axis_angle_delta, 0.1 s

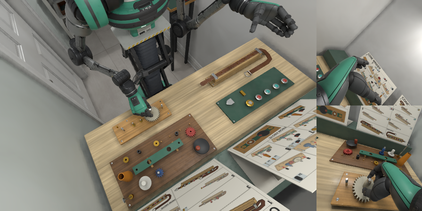R 374 -188 59, 13 29 -95, 96 -26 5, 17, tips 16 25 124, 16 70 126, 6 42 70, -10 41 61, -22 40 56. L 486 260 391, 80 -60 -5, -60 -80 -2, 96, tips 15 12 123, 21 -106 124, 4 -106 125, -13 -107 122, -28 -104 102. Base. Camera 684 -247 770, -40 14 -91, 51 86 -9

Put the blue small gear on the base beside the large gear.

right position: 0.0 0.0 0.7; gripper: 1.8; thumb: -0.2 -0.1 0.0; index: 0.0 0.0 0.0; middle: 0.0 0.1 0.3; ring: 0.0 0.0 0.3; little: 0.1 0.0 0.2
left position: 0.0 0.0 0.0
base: 0.0 0.0 0.0
